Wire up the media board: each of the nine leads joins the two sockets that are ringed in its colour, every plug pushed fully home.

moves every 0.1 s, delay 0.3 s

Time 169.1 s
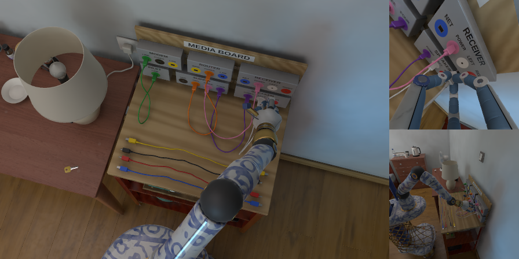C571 R567822388521554582592461503006t500486646i504502642m487506646e518732291

Rt500506498i501501500m507494496
R500500501
R501500504t500506497m506494496
R502500508m506493496
R503500509501500499500
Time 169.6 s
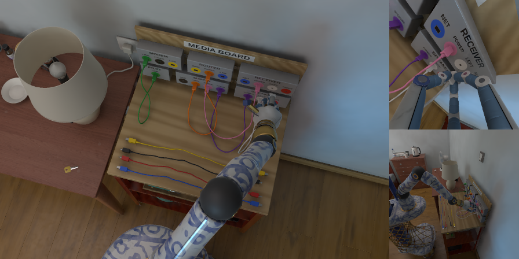C571 R567822389521554582592460502009t500485646i508504644m488507646e518733291

R503500508
R502500507500500500500
R502500506
R501500505
R501499505
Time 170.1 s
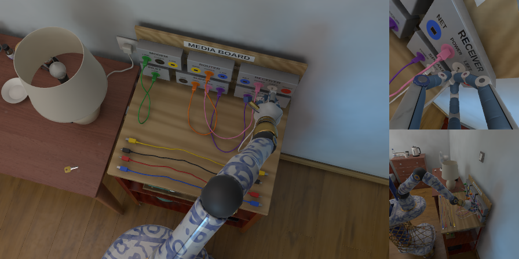C571 R568823393522553582591460502009t500486646i507504643m488508646e519735293

Rt500507497i499500500m506492496
Rt500508496i497499498m508492494
Rt500510496i496498498m509491494
Rt499511495i495497497m511490493
Rt499512494i494496496m513488492
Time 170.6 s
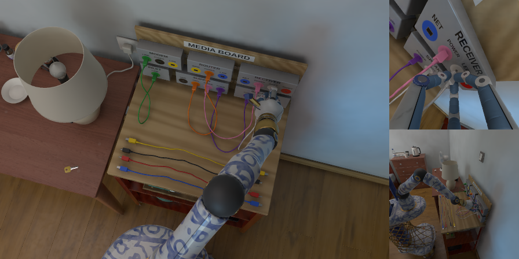C571 R569822395522553582592460502009t500485646i507504643m488507646e520736294

R501500504t499512494m513487491
R501501506t499512494
R501501507t499512494
R502501507
R502500506
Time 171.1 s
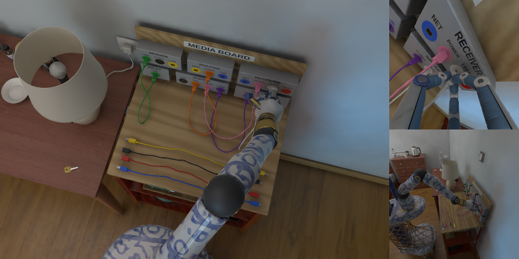C571 R569822395522553582592460502006t500486646i503502641m487507646e520736294

R501501506
R501501506
Rt499512494i497498498m514489491
hold
hold
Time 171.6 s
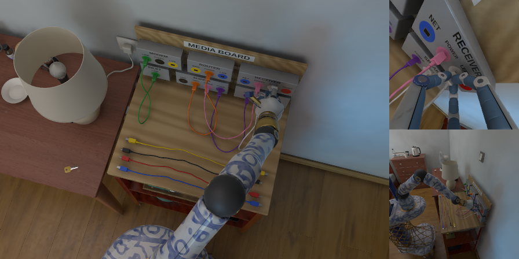C571 R569822396522553582592460502005t500486646i503501640m487506646e521737294

R500501502t500507497i499499499m507494496
R500500499t500501500i500500501m500500501
R500500499t500499500i501500500m499500500
R500500499t500498500i502501500m499500500
R499501497501500499500t500498499m498500499
R498501495503499498500t500498499i503502500m498500499
R497501493505499498500
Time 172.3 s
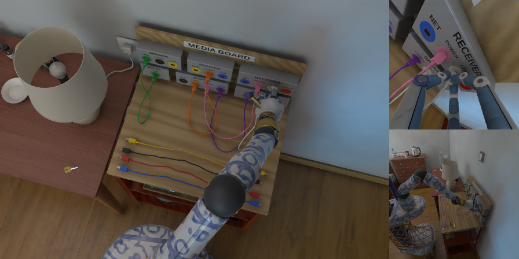C571 R569822396522553582592460502007t500484646i503501640m486507646e520736294

R497502491506500497500t500499500
R497502490507499496500i504503502m500501500
R498502491506499496500t500499501i507505504m499502501
R500501494504500498500i509505505
R499500498t500499501i507504504
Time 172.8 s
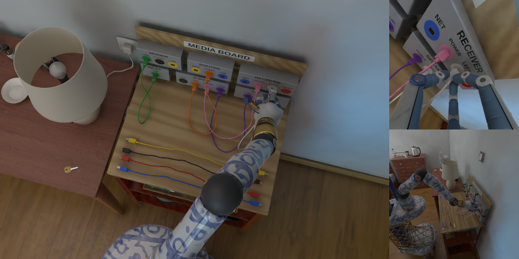C571 R568823393523547585590457500013t500482645i506503640m484507645e519736295

Ri505503503
hold
R500500500t500503500i500500501m502500500
R500501501t500505500i497498500m504498500
Rt500505500i496498500
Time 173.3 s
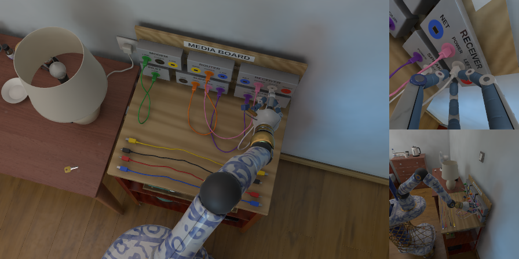C571 R567823391524541588589454498022t500480647i516509646m483509646e518736295

R500501501t500505500i496498500m504498500
Rt500505500i496498500m504498500
R500500501t500505500i496498500m504498500
R500500502i496498500m504498500
R501500504t500502499i497498499m502499499
R502499505t500506497i493496496m507496496
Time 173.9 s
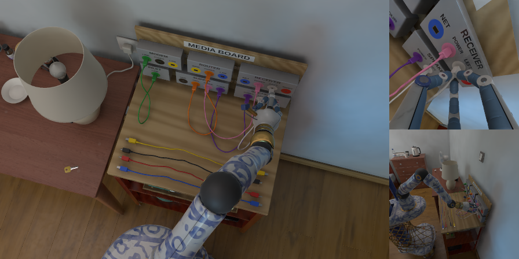C571 R568824391524541588589454498011t500487647i512507646m488507646e518736296

R503499507t500507497m507495496
R503498508
R502498509
R503499511
R503500513
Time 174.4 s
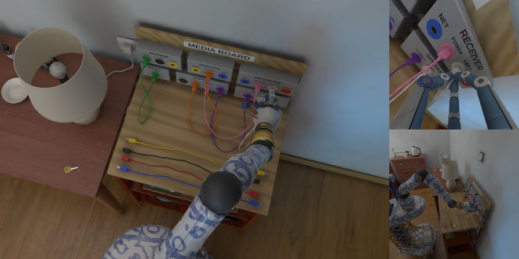C571 R568824392524541588589454498004t500490646i507504645m490506646e519737296

R504500515
R504501516
R505500515
hold
R505501515
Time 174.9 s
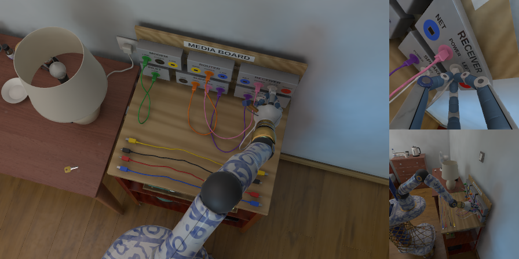C571 R568823394523542588589454498004t500490646i506504644m489505646e519738296

hold
hold
R503501510t500504499i499499500m504498499
R502501505t500501500i500500501m501500500e496501504
R501501501t500499500i501500500m499500500
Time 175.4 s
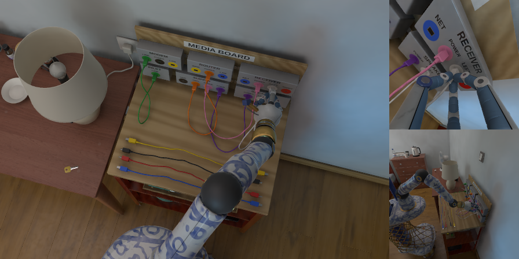C571 R568823394523542588589454499004t500489646i505504644m489505646e519738297

R500501498t500498500i502501500m498501500
R500500496t500497500m498501500
R499498494t500496500i503502500m497501500
R498493492t500493500i507504501m495503500
R497489490i508504501m496503500
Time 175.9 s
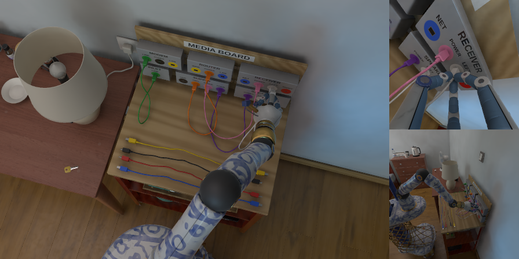C571 R568823394523541588589454498007t500488647i507505645m487506646e518737297

R497488487i507503502
R496488485m499502500
R495490484499500500500i503501501
R495492484
R498495490
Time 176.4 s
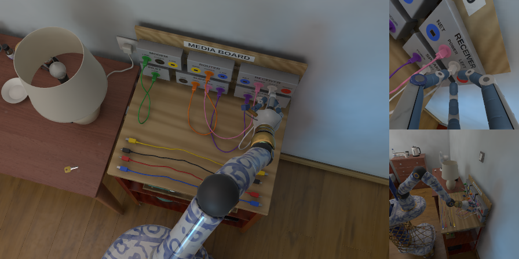C571 R567819388524541588589454498022t500480647i515509646m483509646e517733293

R500498496
hold
hold
R493500488502509500500
R487502476503519501500
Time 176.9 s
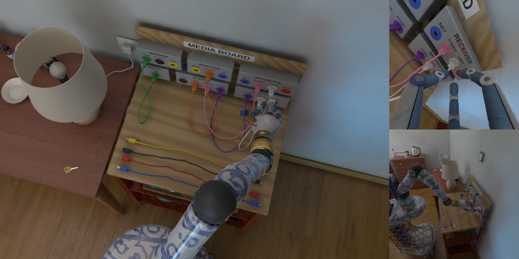C571 R566816383524542588589454498024t500480647i517510647m483510646e514728289

R482504468503524500500
R482508466503527500500
R482513465502528500500
R481515466501528500500
R482517467499529500500
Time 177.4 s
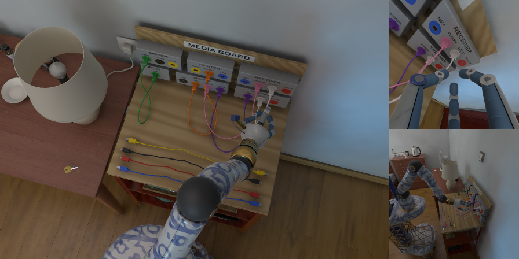C571 R561817374541539582587455478024t500480647i517510647m483510646e506724290

R483519467498529501500
R484520468497528502500
R485522469497528504500
R486522470496528505500
R488523471495528506500
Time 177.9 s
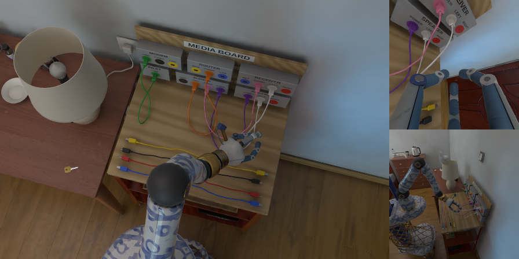C571 R553826354578539549563456435024t500480647i517510647m483510646e489725297

R489521471496528507500
R490520470496527508500
R490519470497526510500
R490519471498526510500
R491522476498524509500
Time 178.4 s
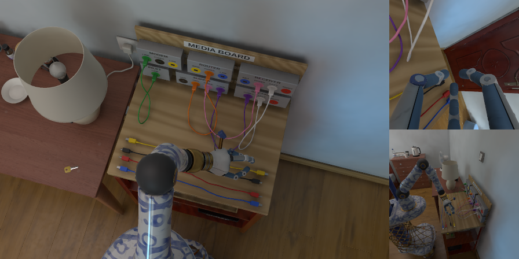C571 R547837337587549505530456415024t500480647i517510647m483510646e482730305

R493525482499520508500
R496525490500513506500
R499521495500507504500
R500512499
R500504500
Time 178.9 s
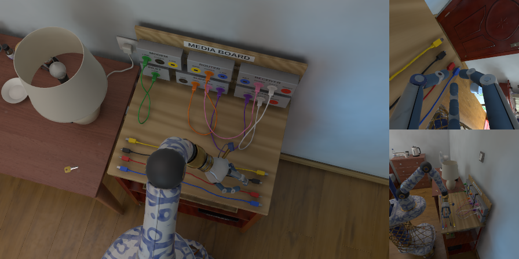C571 R542849323573561470501456410024t500480647i517510647m483510646e486736309

hold
hold
R510502496501501499500
R521504491503502498500
R526505489504503498500
R524506490504502499500
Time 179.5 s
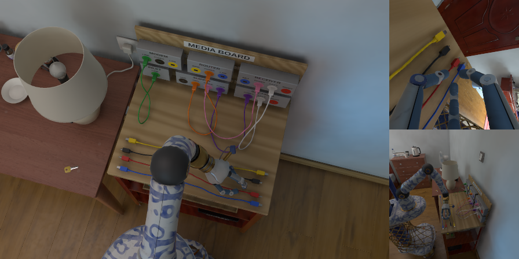C571 R542853323571563468498456410024t500480647i517510647m483510646e489740312

R518508492503502499500
R512509495
R507509498
R503509500
R501507501
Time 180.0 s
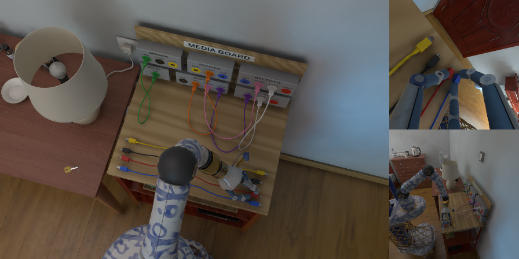C571 R553856318571563468493461408024t500480647i517510647m483510646e493742312

R500505501
R500503500
hold
hold
hold
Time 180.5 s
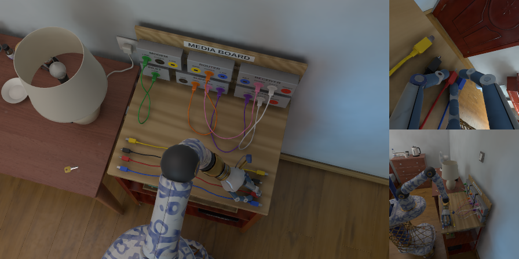C571 R555861318571563468493461408024t500480647i517510647m483510646e494745315

R500502500
R500503500
R500500500
R500499500m499499501
Rt500498501
hold
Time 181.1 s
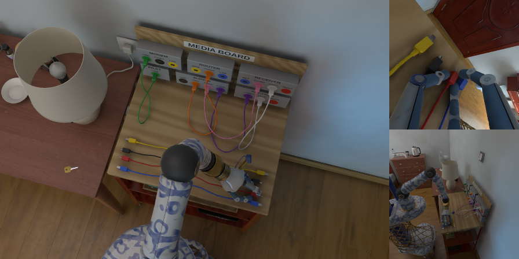C571 R555861318571563468493461408023t500481646i517510647m483511646e494746315

Rt500499500
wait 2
R500499499m500499499
R501499498
R501500498
R501501498
R500501498
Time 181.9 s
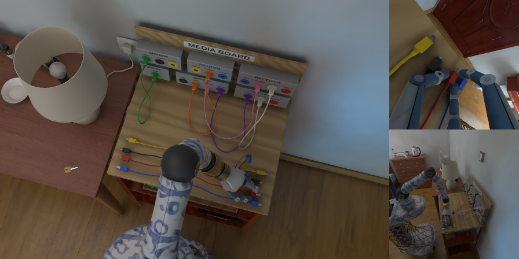C571 R555861318571563468493461408024t500480646i517510647m483510647e494745315

hold
hold
Rm499501501
Rt500502500i498499500m501500500
R501501500t500504500i496498500m504498500
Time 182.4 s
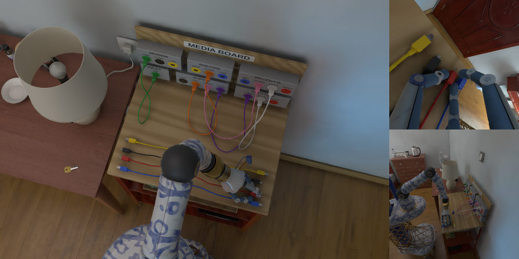C571 R555861317571563468493461408024t500480646i517510647m483509646e494745315

Rt500504500i496498500m504498500
R500501500t500500501i499500500m500499500
R500501500t500504498i494497497m505497497
Rt500508497i490494495m510494495
Rt500511495i486492492m514491492
Rt500506497i494497497m507494496
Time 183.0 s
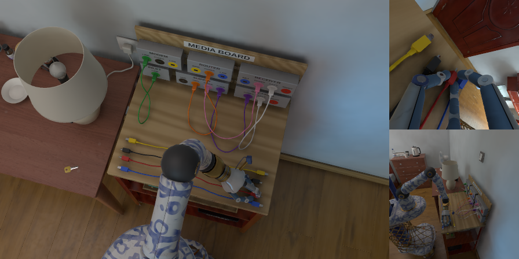C571 R555861317571563468493461408017t500483646i514508647m486509647e495745315

Rt500505498i499499500m505494497
Rt500506497i498499499m507493496
Rt500508497i496498498m509492495
R500499500
R499492500
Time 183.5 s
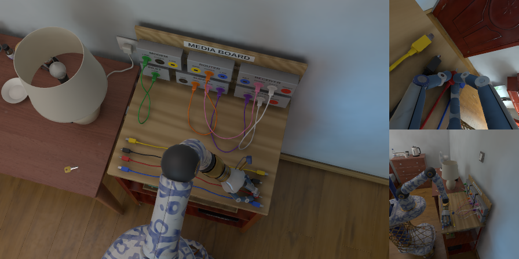C571 R555861317571563468493461408007t500486645i506503642m489509645e495746315

R498484502500498500500i496497498
R498478505500494499500
R499475510500489498500
R503475516501482497500
R506477520501477496500
